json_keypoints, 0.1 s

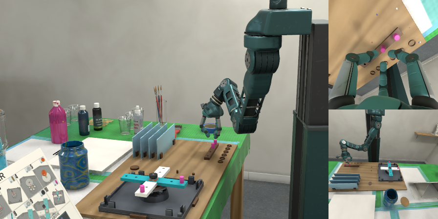R 235 -418 96, 0 0 -100, -100 0 0, 28, tips 0 -22 152, 19 11 152, -19 11 152. Base. Camera 333 1608 753, 6 -97 -25, -100 -6 -3
{"arm": {"points": [235.1, -417.6, 216.0, 258.7, -417.6, 96.0, 211.2, -417.4, 96.1], "thumb": [0.0, -22.3, 152.1], "index": [19.0, 11.0, 152.4], "middle": [-19.0, 10.9, 152.2]}, "base": [0.0, 0.0, 0.000]}

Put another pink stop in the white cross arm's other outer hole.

{"arm": {"points": [235.1, -417.9, 211.9, 258.7, -417.9, 91.8, 211.2, -417.8, 91.9], "thumb": [0.0, -22.4, 152.1], "index": [18.8, 11.4, 152.3], "middle": [-19.3, 10.7, 152.1]}, "base": [-0.1, 0.0, 0.000]}
